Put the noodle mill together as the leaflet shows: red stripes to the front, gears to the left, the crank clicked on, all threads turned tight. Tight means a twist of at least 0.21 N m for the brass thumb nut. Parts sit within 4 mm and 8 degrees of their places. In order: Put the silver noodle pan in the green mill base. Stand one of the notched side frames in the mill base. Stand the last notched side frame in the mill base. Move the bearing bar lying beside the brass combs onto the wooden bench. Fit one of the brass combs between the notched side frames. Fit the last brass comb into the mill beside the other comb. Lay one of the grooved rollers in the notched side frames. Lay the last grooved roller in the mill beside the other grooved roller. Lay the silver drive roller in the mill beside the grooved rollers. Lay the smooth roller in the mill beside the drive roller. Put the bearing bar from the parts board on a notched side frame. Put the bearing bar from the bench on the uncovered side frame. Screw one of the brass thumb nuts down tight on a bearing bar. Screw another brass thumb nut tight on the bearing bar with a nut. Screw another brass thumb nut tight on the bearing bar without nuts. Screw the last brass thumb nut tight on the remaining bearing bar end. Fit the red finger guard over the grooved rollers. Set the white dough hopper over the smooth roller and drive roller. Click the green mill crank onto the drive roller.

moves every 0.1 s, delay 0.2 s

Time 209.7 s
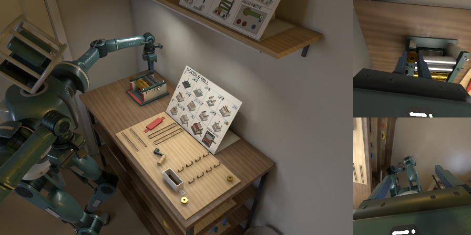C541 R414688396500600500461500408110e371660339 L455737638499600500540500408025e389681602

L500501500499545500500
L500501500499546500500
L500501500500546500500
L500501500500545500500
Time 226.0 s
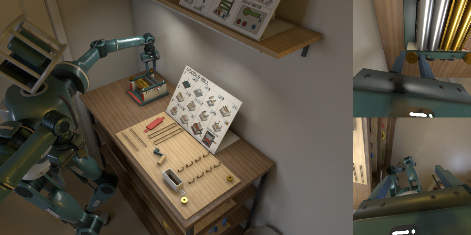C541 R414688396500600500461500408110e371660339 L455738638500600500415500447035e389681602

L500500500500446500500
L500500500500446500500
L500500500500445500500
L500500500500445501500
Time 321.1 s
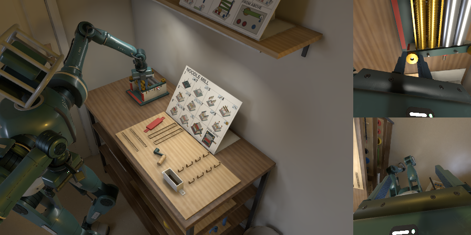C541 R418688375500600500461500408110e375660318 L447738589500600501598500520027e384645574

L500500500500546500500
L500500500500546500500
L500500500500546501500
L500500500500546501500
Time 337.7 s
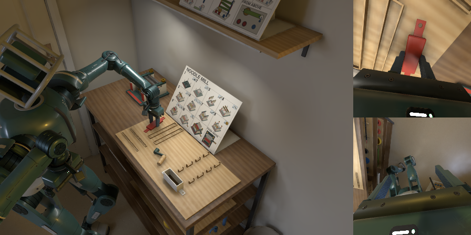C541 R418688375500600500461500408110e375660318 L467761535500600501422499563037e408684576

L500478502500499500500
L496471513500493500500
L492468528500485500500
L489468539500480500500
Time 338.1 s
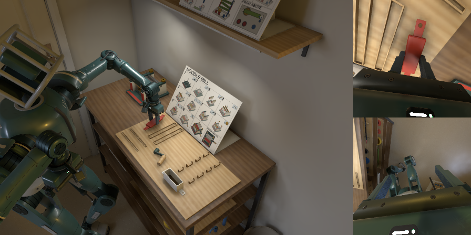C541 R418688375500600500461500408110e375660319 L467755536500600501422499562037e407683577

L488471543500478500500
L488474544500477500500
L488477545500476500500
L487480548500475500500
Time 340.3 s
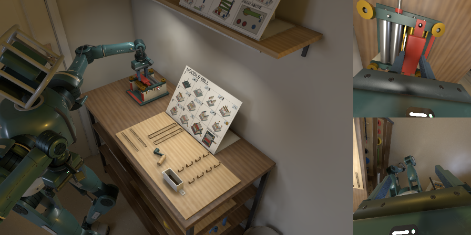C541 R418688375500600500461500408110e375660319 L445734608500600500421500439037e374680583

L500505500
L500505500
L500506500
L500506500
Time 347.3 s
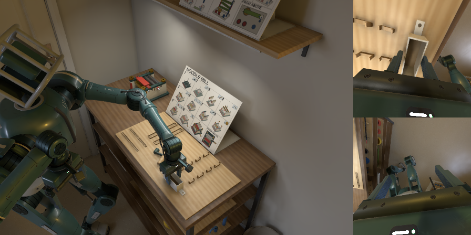C541 R418688375500600500461500408110e375660318 L496756438501600500422501437042e453691499

L500500500500500500490
L500499500500500500490
L500496500
L500489500
L500481500
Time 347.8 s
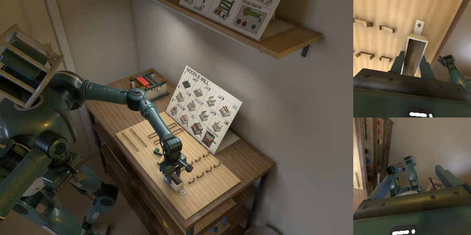C541 R418688375500600500461500408110e375660318 L495756438501600500422501437037e453690499

L498475510
L495474526
L492478541500500501500
L490486549e496488552
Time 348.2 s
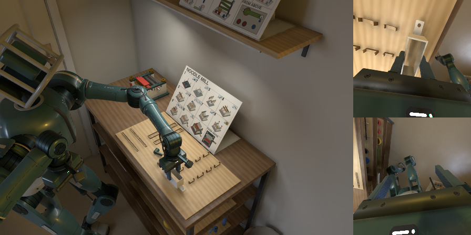C541 R418688375500600500461500408110e375660318 L495748439502600500422501437037e453687502

L490491551
L490492552
L489493552
L489493553
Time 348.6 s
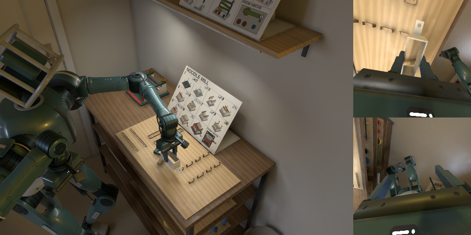C541 R418688375500600500461500408110e375660318 L491741459501600500422501437037e452682524

L490492552
L490492552
L490492552
L490492553500501501500
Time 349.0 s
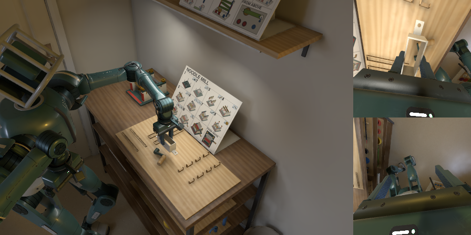C541 R418688375500600500461500408110e375660318 L485737485501600500422501437037e440680549

L490493552
L490493551
L490492552
L490492552501500500500
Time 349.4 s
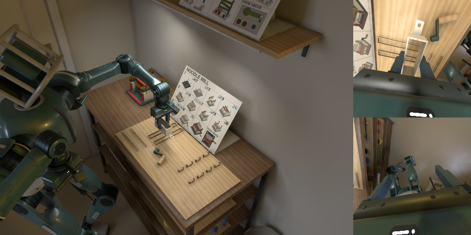C541 R418688375500600500461500408110e375660318 L481734506500600499421500438037e430679561

L491492552
L491492551
L490492552
L490492552
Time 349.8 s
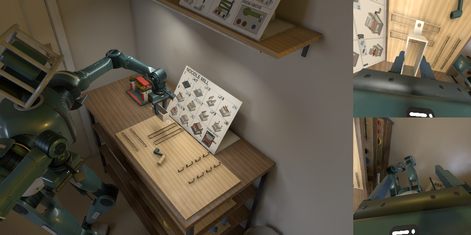C541 R418688375500600500461500408110e375660318 L476730528500600500421500438037e415679573

L490492552
L490492552
L490492551
L491493551
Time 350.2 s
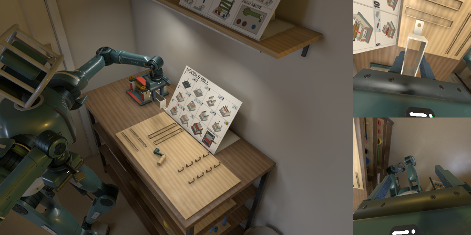C541 R418688375500600500461500408110e375660318 L471727554500600500421500438037e399679580

L491494553
L490495553500501500500
L490495552
L490495552501500500500
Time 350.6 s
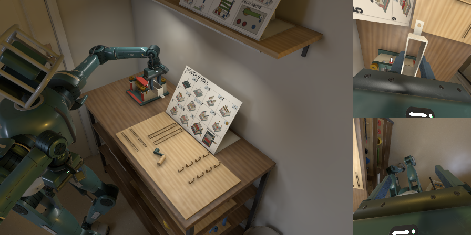C541 R418688375500600500461500408110e375660318 L467724575500600500421500438037e393679581

L490496552
L490496552
L491500551
L492507547
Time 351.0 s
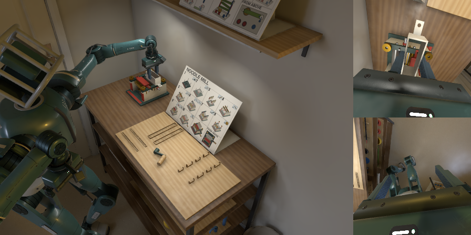C541 R418688375500600500461500408110e375660318 L462722598500600499421500439037e389679582

L494515535
L498519516
L500516503
hold
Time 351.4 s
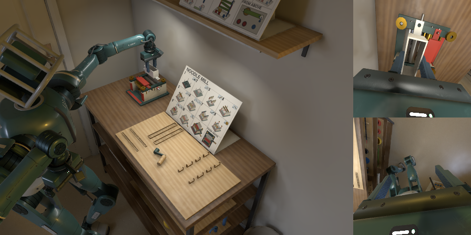C541 R418688375500600500461500408110e375660318 L458726618500600499421500439037e393679581

hold
hold
L501502500
L501504499500501500500
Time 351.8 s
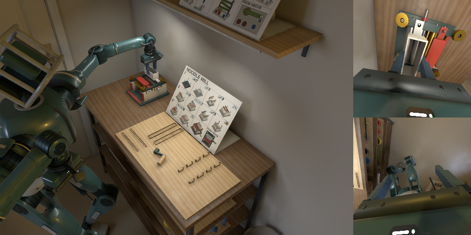C541 R418688375500600500461500408110e375660318 L458729618500600500421500439037e392679582

L500505499
L500505499
L500506500
L500506500
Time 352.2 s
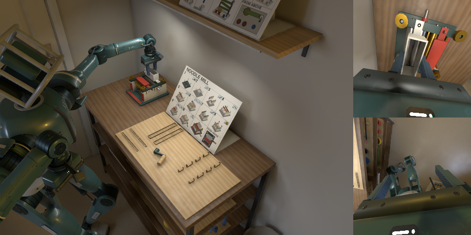C541 R418688375500600500461500408110e375660318 L458730618500600500420500439037e392680582

L500505500
L500505500
L500505500
hold
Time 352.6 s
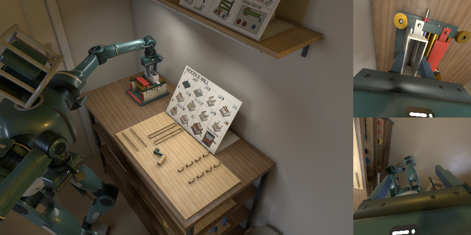C541 R418688375500600500461500408110e375660318 L458733618500600500420500439037e392680582

hold
L500501500500500500510
L500501500500500500509
hold
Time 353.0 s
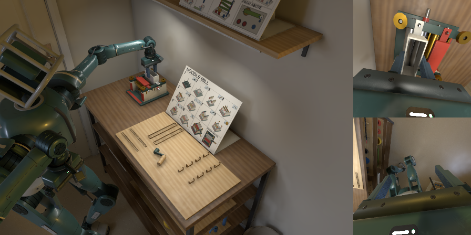C541 R418688375500600500461500408110e375660318 L458734618501600500421500439037e392680582

hold
L500499500
L500497500
L500491500
L500479500
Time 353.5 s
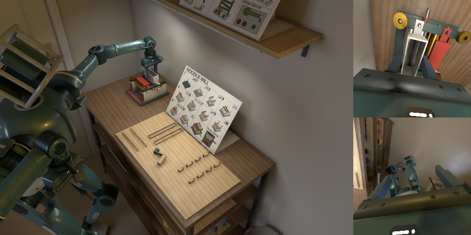C541 R418688375500600500461500408110e375660318 L458733618500600500420500439046e392680582

L500474500
L500484500
hold
hold
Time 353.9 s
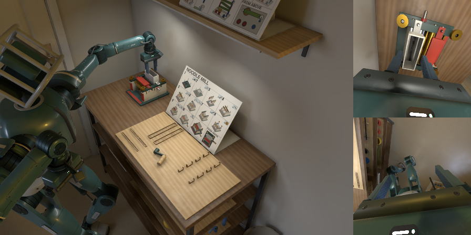C541 R418688375500600500461500408110e375660318 L458725618501600500421500439046e392679582

hold
L501500489500506500476
L503500477500513500500
L504500464500519500500
L506500454500524500500
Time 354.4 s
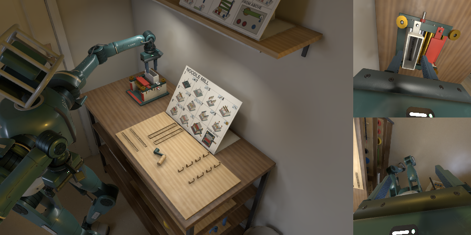C541 R418688375500600500461500408110e375660318 L458725614501600500417500445042e390679582

L506502451500527500500
L506505451499527500500
L506507450499527500500
L506509450499528500500
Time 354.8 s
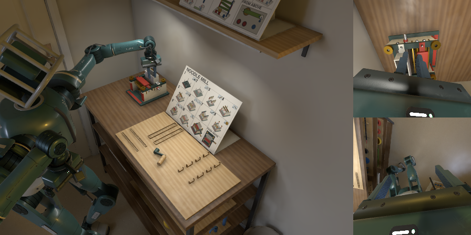C541 R418688375500600500461500408110e375660318 L461726595501600500402501479022e387679582

L506510450499528501500
L506511452500527500500
L506512452500526500500
L506511451500526500500
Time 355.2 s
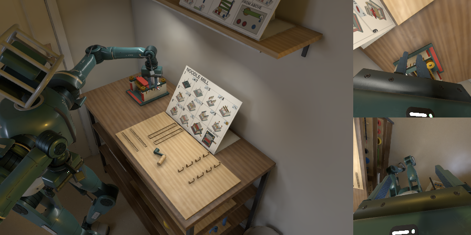C541 R418688375500600500461500408110e375660318 L464730573500600500402500521022e390679582

L506511451499527500500
L506512452499527500500
L506511453500526500500e526503492
L505511452500526500500e528502490
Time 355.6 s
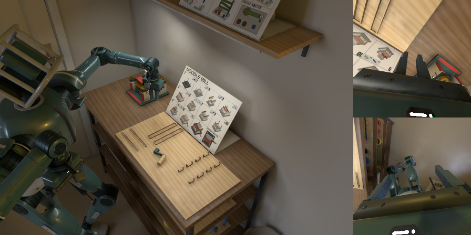C541 R418688375500600500461500408110e375660318 L467734554500600500416500554022e396681581

L506511452500526500500e529502488
L506511452500526500500e531504485
L506511452500527500500e532506482
L506512452500527500500
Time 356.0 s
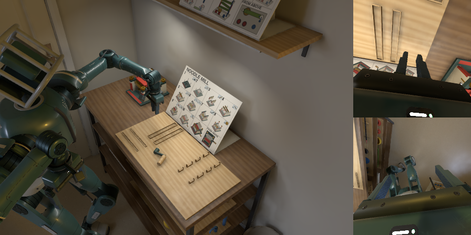C541 R417688375500600500461500408110e375660318 L470739533500600500444500583022e408682576

L506512452499526500500
L506511452499526500500
L505511451500527500500
L505511452500526500500
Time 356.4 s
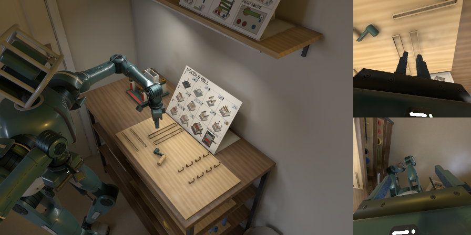C541 R418688375500600500461500408110e375660319 L473745509500600500487500599022e427686564

L506511452500526500500
L506511454500525500500
L504509465500520499500
L503505477499513499500
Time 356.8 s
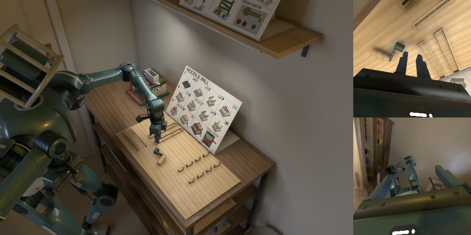C541 R418688375500600500461500408110e375660319 L476750490500600501523499597022e437689553

L501502489499506500500
hold
L500500500
L500500500
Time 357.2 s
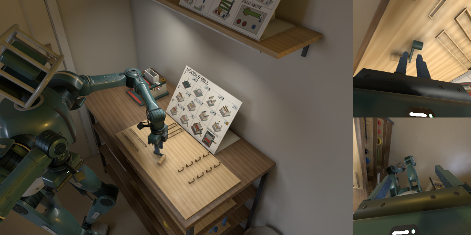C541 R418688375500600500461500408110e375660318 L477752479500600501543499590022e442691545

L500501500
L500506500
L500511500
L500516499500501500500
L500518500
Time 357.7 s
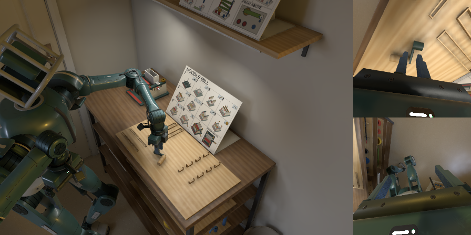C541 R418688375500600500461500408110e375660318 L477754479500600501543499590022e442692545

L500513500
L500507500
hold
hold
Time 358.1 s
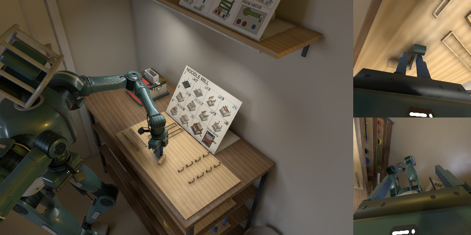C541 R418688375500600500461500408110e375660318 L477760478500600501544500590022e442694544

hold
L500500500500500500478
hold
hold
hold
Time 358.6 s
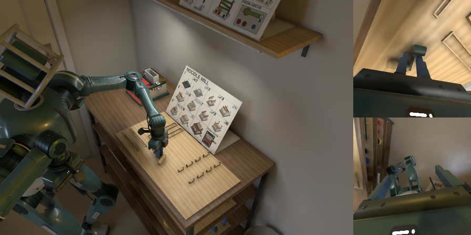C541 R418688375500600500461500408110e375660318 L477761478500600501544499590017e442695544

hold
hold
L500498500
L500496500
L501490501
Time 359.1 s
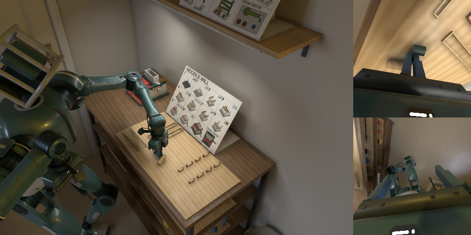C541 R418688375500600500461500408110e375660318 L477760478500600501544499590006e442695544

L500482502
L498479511500496500500
L495482527500490500500
L493487540500487500500
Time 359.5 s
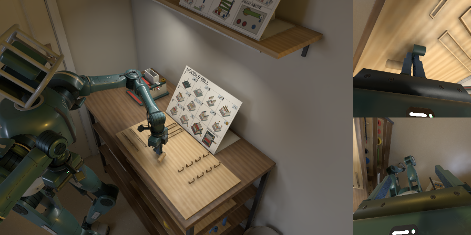C541 R418688375500600500461500408110e375660318 L477754481500600501542499591006e441692546

L492492546500485500500e474491535
L491494548500484500500e471490534
L491495549500484501500
L491496549500484501500
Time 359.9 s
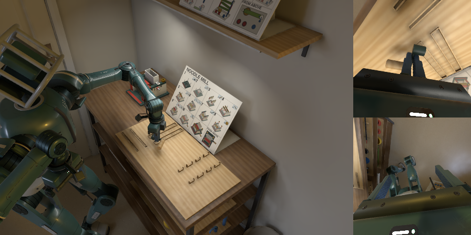C541 R418688375500600500461500408110e375660318 L473750497501600501524499597006e433689557

L491496549501484500500
L491495549501484500500
L491495549500484500500
L492495549500484500500
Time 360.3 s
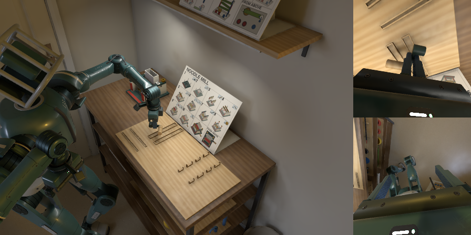C541 R418688375500600500461500408110e375660318 L469748519500600501499499600006e418686570

L492495548500484500500
L492495548500484500500
L491495548500484500500
L491495549500483501500
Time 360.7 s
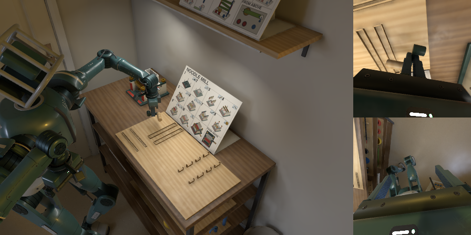C541 R418688375500600500461500408110e375660318 L465746541500600500474500597006e403683578

L493495549501484500500
L497496547501484500500
L502497545500484500500
L510500542500487500500
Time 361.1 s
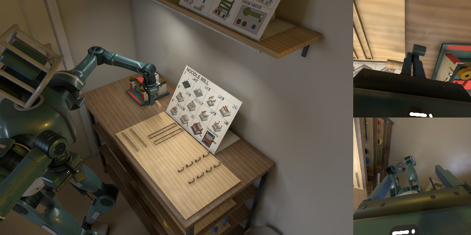C541 R418688375500600500461500408110e375660318 L461744562500600500451500587006e390680582

L520502541
L530504538
L537505533
L534505525
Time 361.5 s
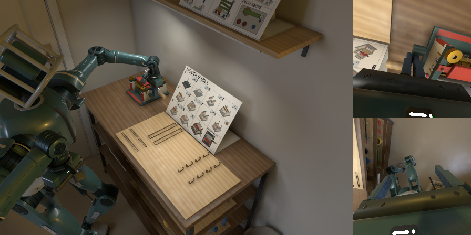C541 R417688375500600500461500408110e375660318 L467744581499600499438500579006e391680582

L525503517e527503490
L515501509e517498494
L507500503e508498497
Le501501499
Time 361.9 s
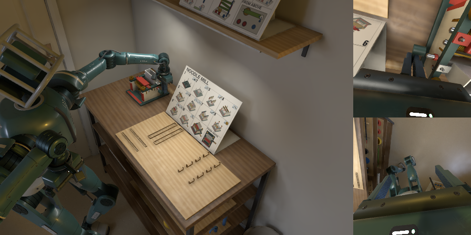C541 R418688375500600500461500408110e375660318 L479746591499600500439500579006e405683577

hold
hold
hold
L500500501
